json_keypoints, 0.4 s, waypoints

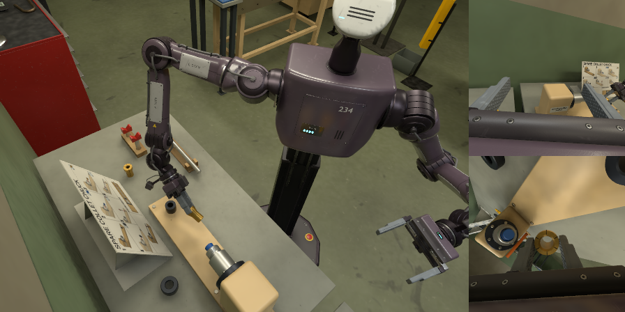R 280 -382 945, 45 65 -61, -78 -5 -62, 37. L 438 197 1238, 53 -84 -12, -83 -54 10, 110. Base. Camera 814 -148 1928, -64 -10 -77, -22 98 5
{"right": {"points": [226.2, -460.7, 1018.4, 301.9, -380.7, 963.0, 257.7, -383.4, 927.6]}, "left": {"points": [374.7, 298.0, 1251.7, 384.2, 162.1, 1244.6, 492.6, 232.5, 1231.0]}, "base": [0.0, 0.0, 0.000]}

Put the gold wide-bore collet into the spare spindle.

{"right": {"points": [259.6, -435.1, 995.4, 340.2, -355.1, 955.3, 325.0, -347.6, 944.6]}, "left": {"points": [374.5, 298.4, 1251.4, 384.1, 162.4, 1244.5, 492.5, 232.9, 1231.0]}}
